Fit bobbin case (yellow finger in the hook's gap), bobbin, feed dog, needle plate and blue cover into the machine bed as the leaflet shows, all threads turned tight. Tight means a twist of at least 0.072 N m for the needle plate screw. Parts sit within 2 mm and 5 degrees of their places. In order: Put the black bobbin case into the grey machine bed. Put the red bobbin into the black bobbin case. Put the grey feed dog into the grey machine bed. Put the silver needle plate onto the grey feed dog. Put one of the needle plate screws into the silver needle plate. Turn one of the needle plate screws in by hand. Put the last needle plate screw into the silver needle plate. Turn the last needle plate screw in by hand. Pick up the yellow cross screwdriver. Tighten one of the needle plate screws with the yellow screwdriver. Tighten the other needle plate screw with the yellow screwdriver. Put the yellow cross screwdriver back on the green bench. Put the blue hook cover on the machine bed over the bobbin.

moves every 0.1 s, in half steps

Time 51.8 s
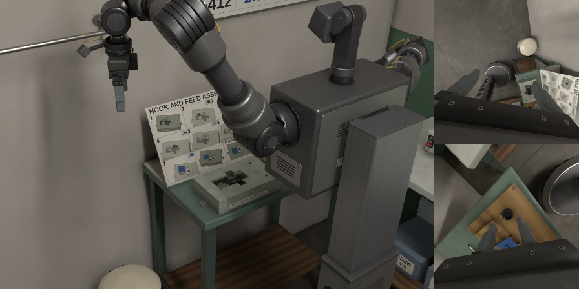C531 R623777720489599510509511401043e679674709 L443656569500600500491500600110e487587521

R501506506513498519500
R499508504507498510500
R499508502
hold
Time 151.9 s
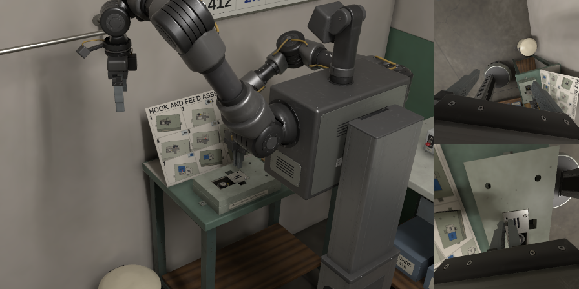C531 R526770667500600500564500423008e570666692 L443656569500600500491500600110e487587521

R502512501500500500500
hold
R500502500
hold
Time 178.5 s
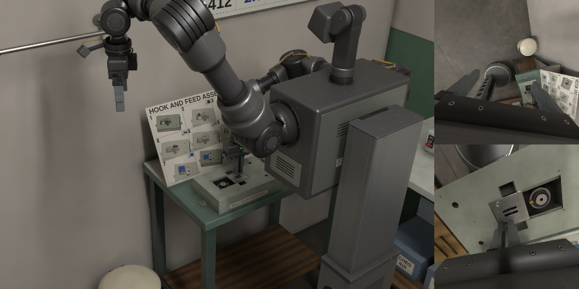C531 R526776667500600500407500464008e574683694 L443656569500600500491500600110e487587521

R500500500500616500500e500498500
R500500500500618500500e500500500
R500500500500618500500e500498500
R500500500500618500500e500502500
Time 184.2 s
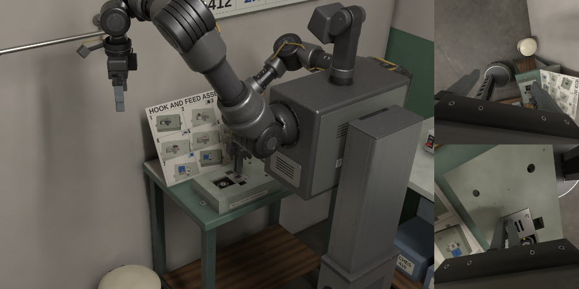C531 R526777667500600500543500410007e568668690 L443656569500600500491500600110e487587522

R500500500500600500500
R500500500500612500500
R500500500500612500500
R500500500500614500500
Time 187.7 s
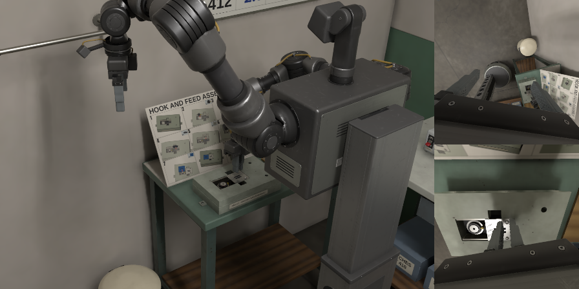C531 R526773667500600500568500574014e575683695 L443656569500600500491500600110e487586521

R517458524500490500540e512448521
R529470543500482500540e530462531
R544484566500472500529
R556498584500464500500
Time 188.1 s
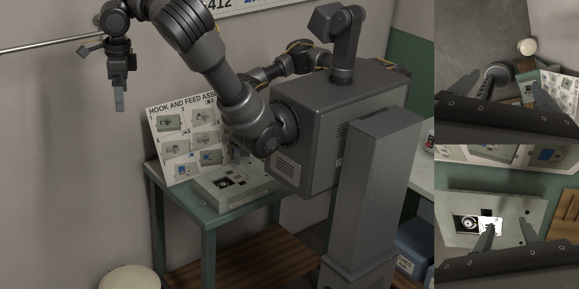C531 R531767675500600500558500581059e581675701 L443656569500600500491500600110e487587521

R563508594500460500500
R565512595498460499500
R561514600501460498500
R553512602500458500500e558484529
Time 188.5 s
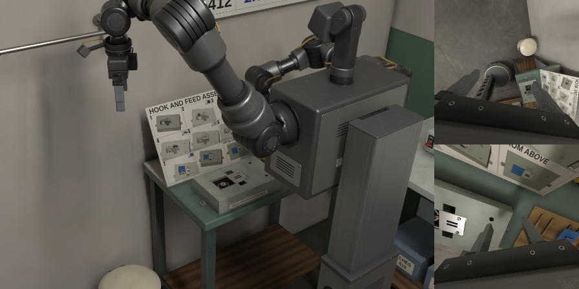C531 R544769695500600500533500594060e596673710 L443656569500600500491500600110e487587521

R543510605500458500500
R535508609500458500500
R529510611500460500500
R526510615503460500500
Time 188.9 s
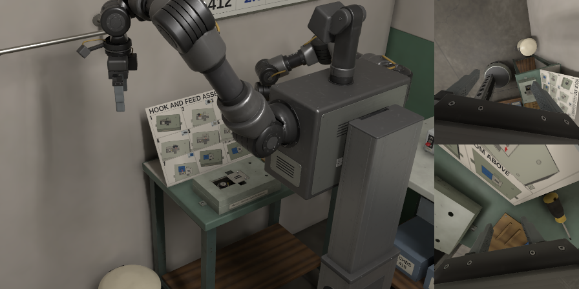C531 R551771717500600499505501600060e604671713 L443656569500600500491500600110e487586521

R525510613502458501500
R523508612502458501500
R522510604500462500500
R518514589503468500500
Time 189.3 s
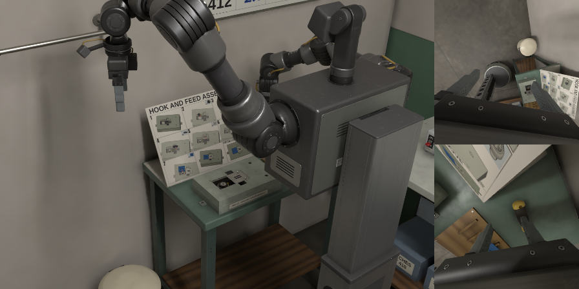C531 R556773740500600499476501597060e602672713 L443656569500600500491500600110e487586521

R514518567503476500500e476534485
R508518540503484500500e478538489
R504516518500492500500
R502512504
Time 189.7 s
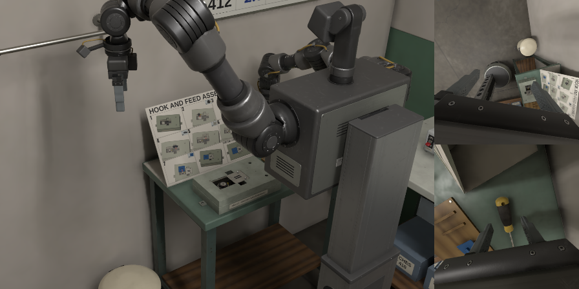C531 R558777750500600500464500593060e598679710 L443656569500600500491500600110e487586521

R500506500
hold
hold
R500508500500500500488
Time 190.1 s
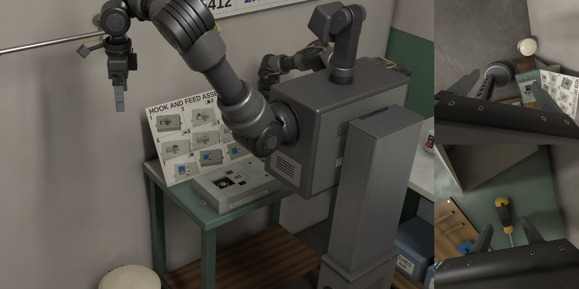C531 R558777750500600500464500593060e597679710 L443656569500600500491500600110e487586521

R501518498
R499532494500502500500
R496540495
R496544495500502500500
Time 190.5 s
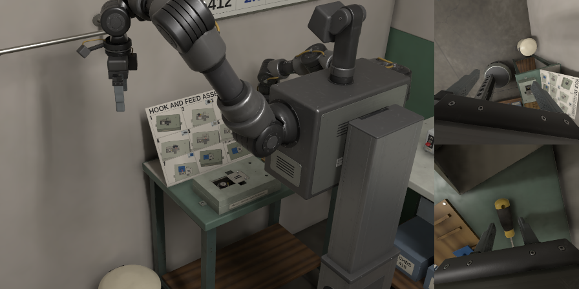C531 R558783749500600500465500594048e596684708 L443656569500600500491500600110e487586521

R498540496
R498532496
R498524499
R500516500
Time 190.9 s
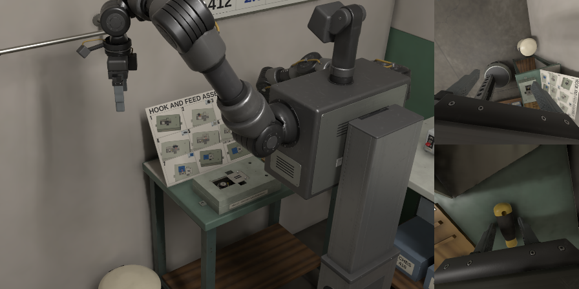C531 R557790748500600500465500594048e592691705 L443656569500600500491500600110e487586521

R500510500
R500506500
hold
R500500500500502500500
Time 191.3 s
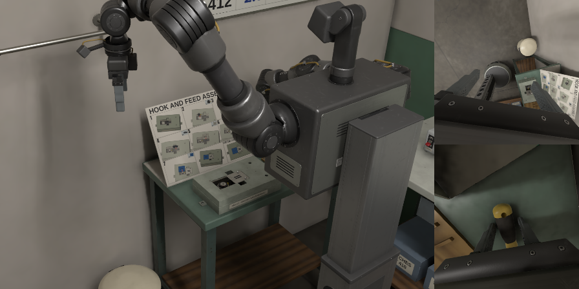C531 R557791748500600500465500594048e591692704 L443656569500600500491500600110e487586521

hold
hold
R500500500500500500460
R500500500500500500460
R500500500500500500460
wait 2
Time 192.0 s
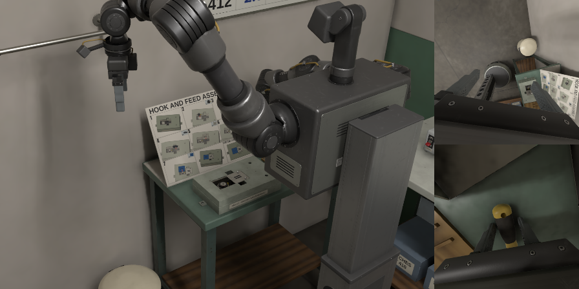C531 R557791748500600500466500594048e591692704 L443656569500600500491500600110e487586521

hold
hold
R501500498500500500467
hold
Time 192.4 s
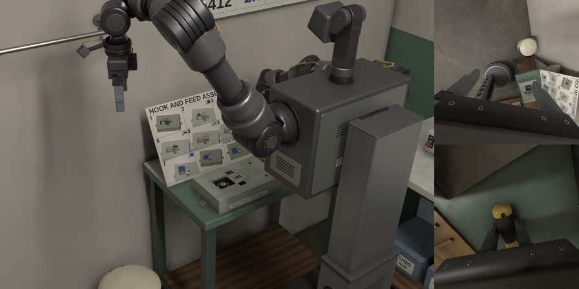C531 R557791748500600500466500594033e591692704 L443656569500600500491500600110e487586521

hold
R502500501
hold
hold
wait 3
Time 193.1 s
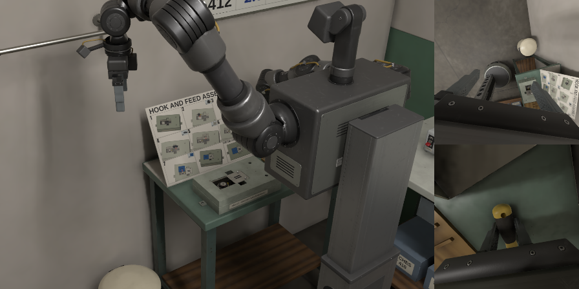C531 R558791748500600500466500594033e591692704 L443656569500600500491500600110e487586521

R500492500
R500484500
R500468500
R501456498
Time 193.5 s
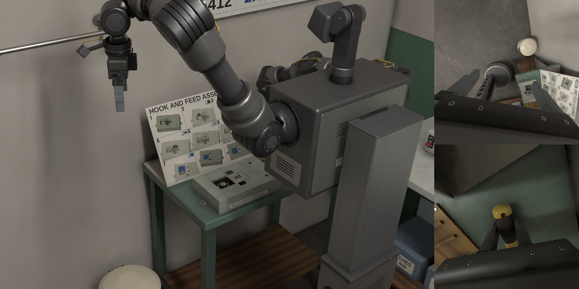C531 R557787748500600500466500594033e593689706 L443656570500600500491500600110e487586521

R500440500
R500434497500498500500
R494428488498496506500
R490428476495496511500
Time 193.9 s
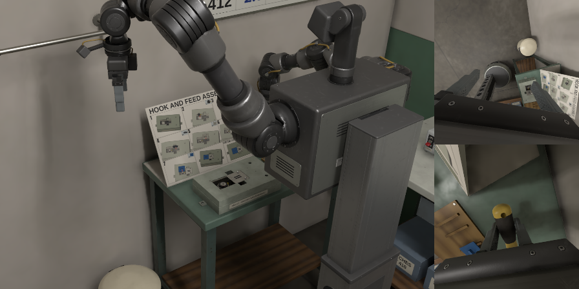C531 R557774747497600500465499594033e600678711 L443656569500600500491500600110e487586521

R484424461492492519500e569440530
R475424445489490526500e581448528
R468422431484486533500e585454526
R466422424482484536500e584470521
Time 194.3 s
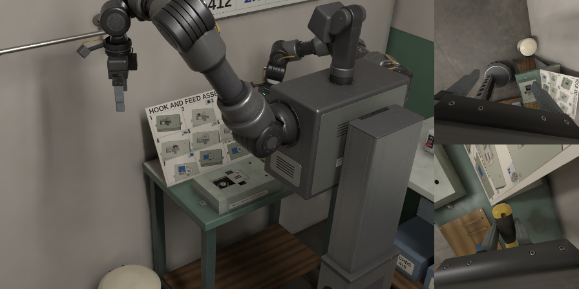C531 R552760737482598492459499591033e616667717 L443656569500600500491500600110e487587521

R464420423480484538500
R464420420479484536500
R464418420477484535500
R465420418477484535500
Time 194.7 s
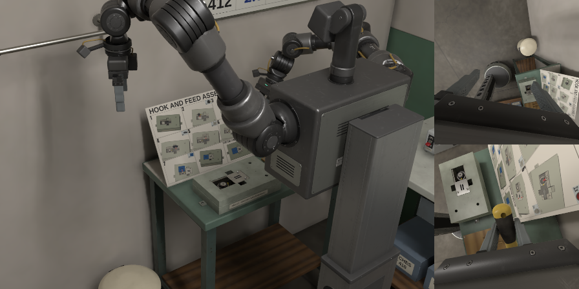C531 R544742720458587475448500585033e630665719 L443656569500600500491500600110e487586521

R465426416474484536500
R464436410473482537500
R461450406469480540500
R461466400465480542500e522556496
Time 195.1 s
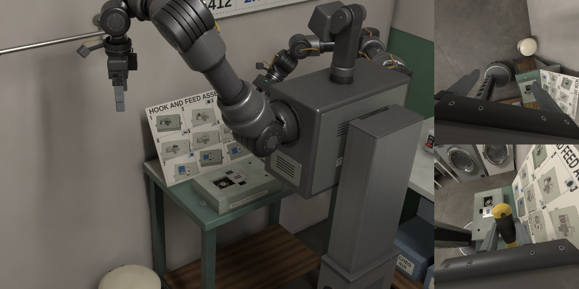C531 R537730701442567454438500578033e638669719 L443656569500600500491500600110e487586521

R460484395463480542500e509572494
R459494392460478543500
R460498390460478543500
R462500394459480540500
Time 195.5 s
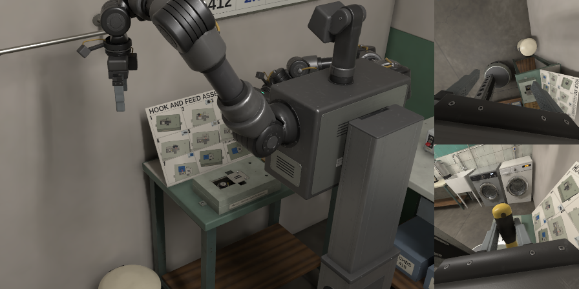C531 R529728680436534431427500568033e637685717 L443656569500600500491500600110e487586521

R469502406461482534500
R474506423467484528500
R482512446477490518500
R488516465486494512500
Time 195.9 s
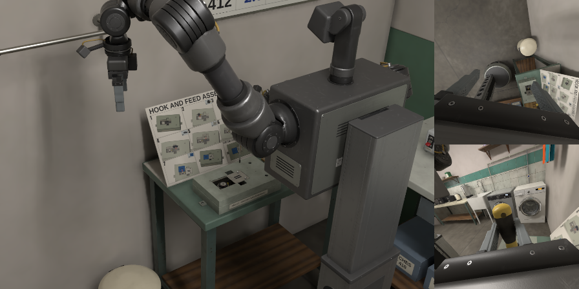C531 R524730666440508421420500560033e631701712 L443656569500600500491500600110e487586521

R496520485
R499518494
R500514500
R500508500
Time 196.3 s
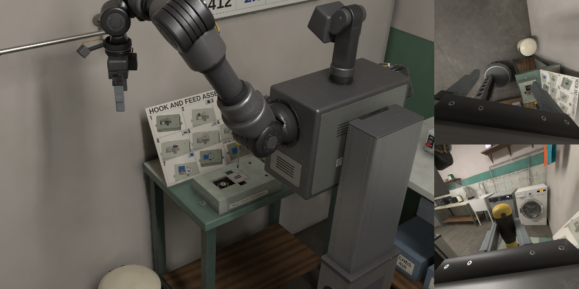C531 R524733665440506420420500560033e630705711 L443656569500600500491500600110e487586521

R500504500
hold
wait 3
R502502501
R503506500
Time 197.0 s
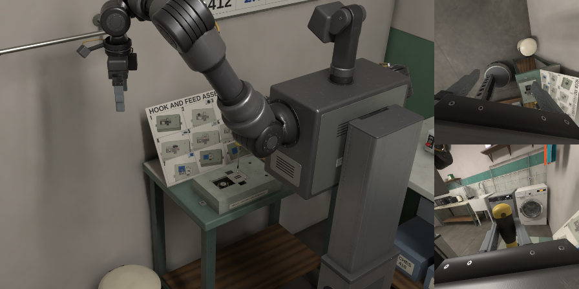C531 R524734665440506420420500560033e629705711 L443656569500600500491500600110e487586521

R503512500
R501516498
R501514498
R500512500
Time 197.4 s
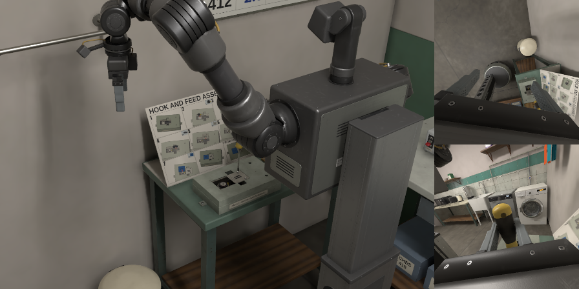C531 R524737665440506420420500560033e629706710 L443656569500600500491500600110e487586521

R500510500
R500510500
R500508500500508500500
R499508502500516500500
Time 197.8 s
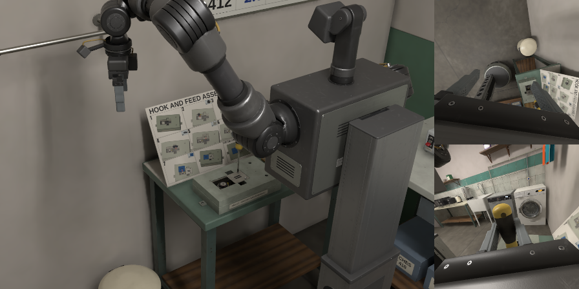C531 R524737664438505422422500562033e630707709 L443656569500600500491500600110e487586521

R499508502500526500500
R498508503501532498500e549522490
R498508503500536497500e549524486
R497508505498536499500e546526484
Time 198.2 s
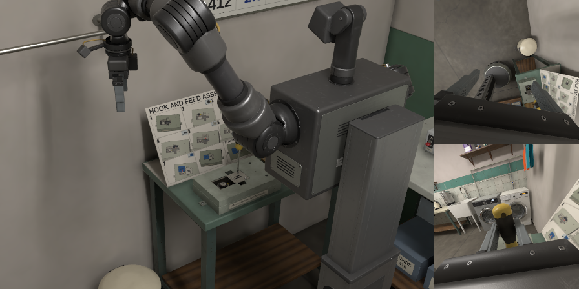C531 R523737665422505438438499578033e639712707 L443656569500600500491500600110e487586521

R498506506498536499500
R499506504498536499500
R499506504498536499500
R498506506498538499500
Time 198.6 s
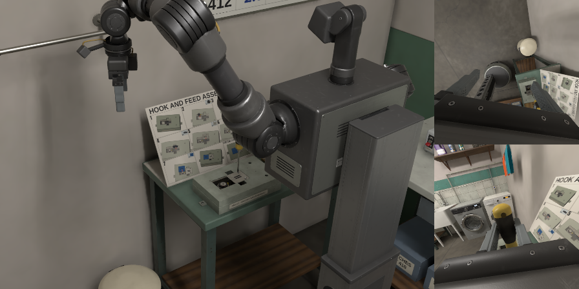C531 R523737665410505456456499590033e647717703 L443656569500600500491500600110e487586521

R498506506498538499500
R498506506498538499500
R498506506498538499500
R501506506498536499500
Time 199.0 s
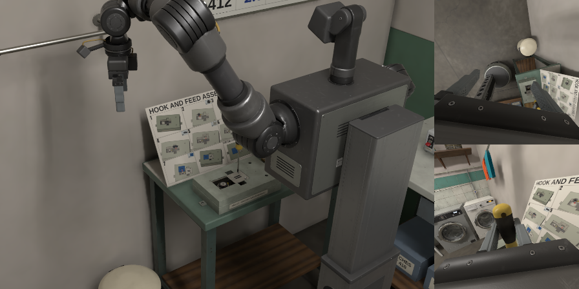C531 R522737666402506483483499598033e651725698 L443656569500600500491500600110e487586521

R501506506497530500500
R499506504496522499500
R500506503
R500506500498506499500
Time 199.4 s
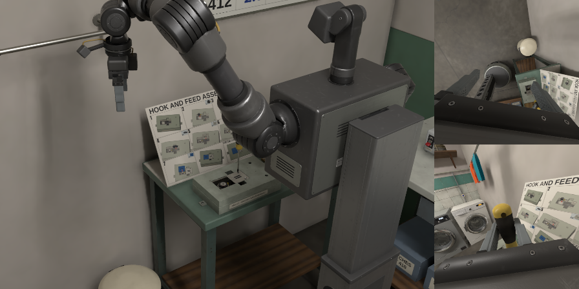C531 R523737667400505494494499600033e651730693 L443656569500600500491500600110e487586521

R500506500
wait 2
R500502500
R500498500
R500492500
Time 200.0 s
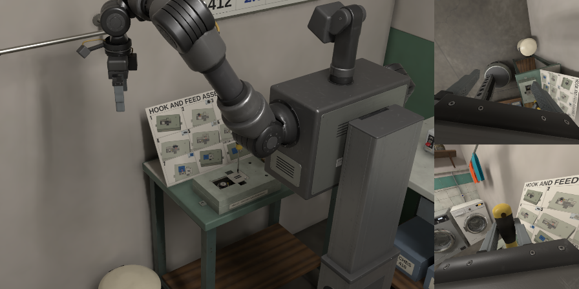C531 R522737667400506495495499600033e651731692 L443656569500600500491500600110e487587521

R500484500
R503476500497498500500
R505470496499494502500
R507476490500486500500e500466527
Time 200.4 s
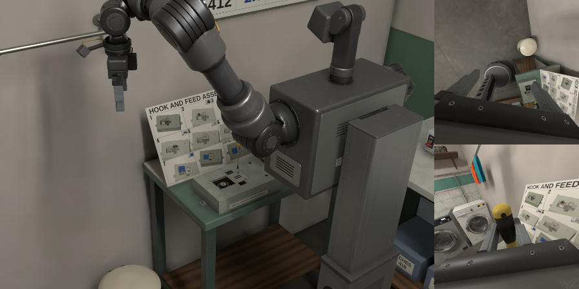C531 R523733666400506492492500600033e651729694 L443656569500600500491500600110e487586521

R507492487500476500500
R507498487500468500500
R508502486500464500500
R510502485500462500500
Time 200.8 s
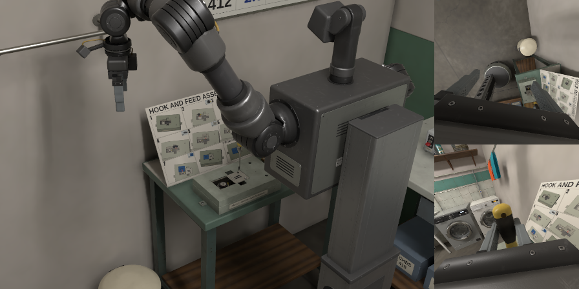C531 R524733663405505471471500596033e651721700 L443656570500600500491500600110e487586521

R512502484500462500500
R512502484501462498500
R512502484501462498500
R512500484500462500500
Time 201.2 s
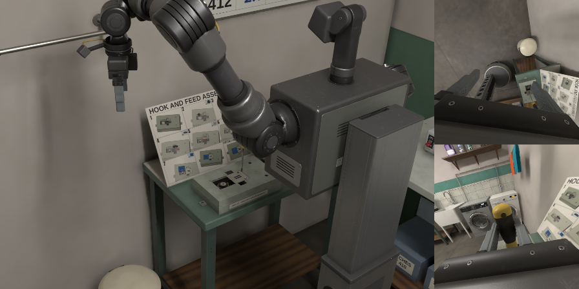C531 R527733660416506446446500584033e648715705 L443656569500600500491500600110e487586521

R509500484500462500500
R509500484500462500500
R510500485500464500500
R510500485500466500500
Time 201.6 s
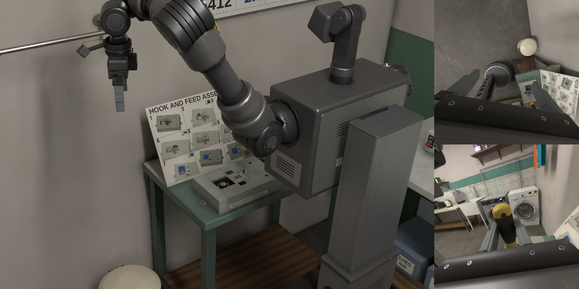C531 R529733657432505427426501568033e641710708 L443656569500600500491500600110e487586521

R511500488501468498500
R508500489501476498500
R505500493500484500500
hold
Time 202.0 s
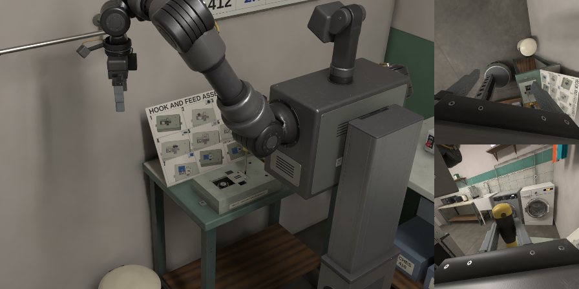C531 R530733655444506417417501556033e634707710 L443656569500600500491500600110e487586521

hold
hold
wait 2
R500502500
R502506501
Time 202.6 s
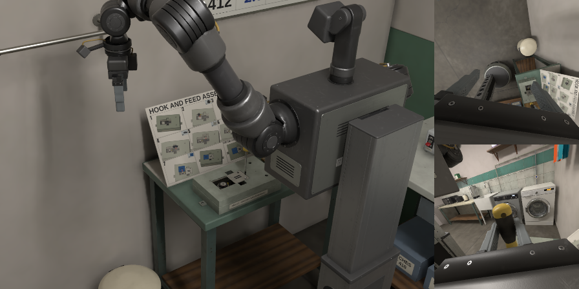C531 R530734655445506417417501556033e633707710 L443656569500600500491500600110e487586521

R502512501
R500516503
R499516502
R500512500
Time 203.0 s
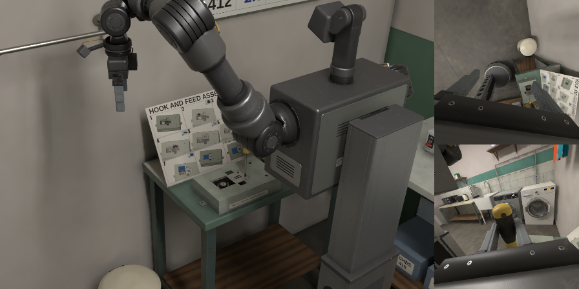C531 R530737656445506417417501556033e633708709 L443656569500600500491500600110e487586521

R501510498e496498502
R500508500
R500508500500506500500
R499508502500514500500
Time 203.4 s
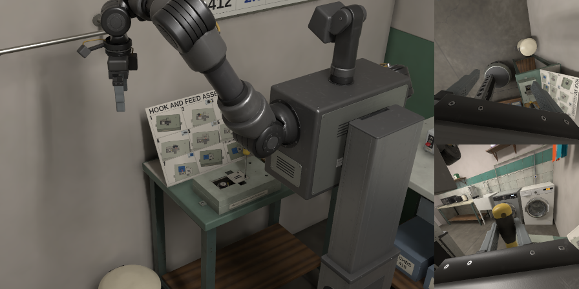C531 R530737656443506418418501558033e633707710 L443656569500600500491500600110e487586521

R499508502500524500500
R498508503498532499500
R498508503500536497500
R497508505498538499500
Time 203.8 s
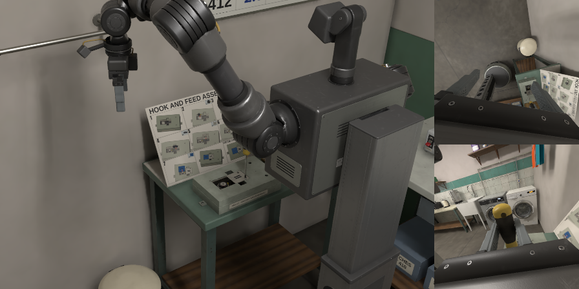C531 R530737656426506433433500574033e642712707 L443656569500600500491500600110e487587521

R497506505498538499500
R499506504498538499500
R499506504500536497500
R499506504500536497500
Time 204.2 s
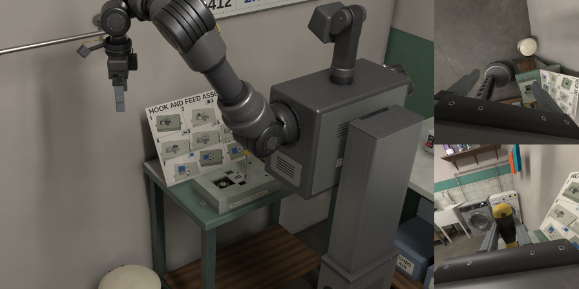C531 R529737657412506453453500588032e651718702 L443656569500600500491500600110e487587521

R499506504498538499500
R501506506498538499500e523536467
R500504507498538499500
R500504507497538498500
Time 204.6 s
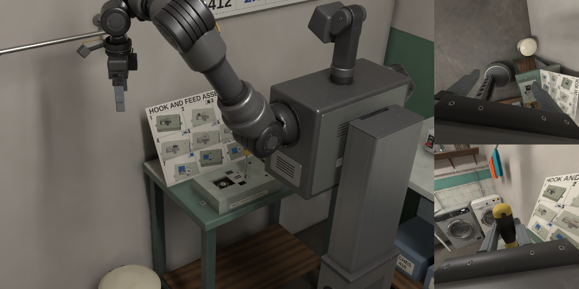C531 R529737657403506477477500597033e655725696 L443656569500600500491500600110e487586521

R501506506497530498500
R502506504497522500500
hold
R500506503498506499500
